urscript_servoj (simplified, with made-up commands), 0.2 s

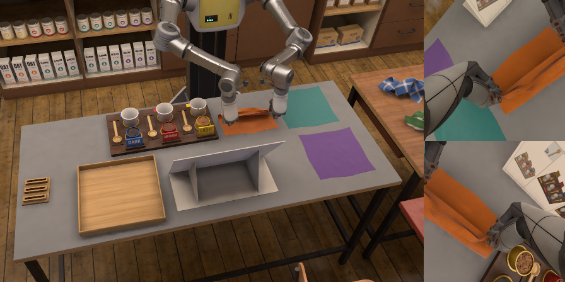R joints 89 39 -90 77 94 -72 52, 715 -124 872, -52 -3 -85, 85 4 -52, 0, tips 16 37 134, 25 51 135, 7 51 135, -11 46 60. L joints 72 27 -54 71 67 -95 45, 721 86 872, -53 7 -85, -84 11 53, 0, tips 17 -39 135, 26 -53 135, 7 -54 136, -11 -46 60. Torso joints 646. Base. Camera 2008 -614 2231, -64 21 -74, 27 96 3
right: servoj([1.5513, 0.6838, -1.5729, 1.3524, 1.6481, -1.2510, 0.9152])
right: rq_move(255)
right: set_thumb([0.016, 0.037, 0.134])
right: set_index([0.025, 0.051, 0.135])
right: set_middle([0.007, 0.051, 0.135])
right: set_ring([-0.011, 0.046, 0.060])
left: servoj([1.2499, 0.4653, -0.9477, 1.2337, 1.1761, -1.6623, 0.7783])
left: rq_move(255)
left: set_thumb([0.017, -0.039, 0.135])
left: set_index([0.026, -0.053, 0.135])
left: set_middle([0.007, -0.054, 0.136])
left: set_ring([-0.011, -0.046, 0.060])
set_torso([0.646])
set_base([0.000, 0.000, 0.0000])

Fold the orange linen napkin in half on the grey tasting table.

right: set_thumb([0.017, 0.045, 0.132])
right: set_index([0.024, 0.049, 0.134])
right: set_middle([0.006, 0.048, 0.133])
right: set_ring([-0.011, 0.046, 0.061])
left: servoj([1.2496, 0.4658, -0.9477, 1.2345, 1.1755, -1.6621, 0.7782])
left: set_thumb([0.018, -0.053, 0.131])
left: set_index([0.025, -0.049, 0.133])
left: set_middle([0.006, -0.048, 0.133])
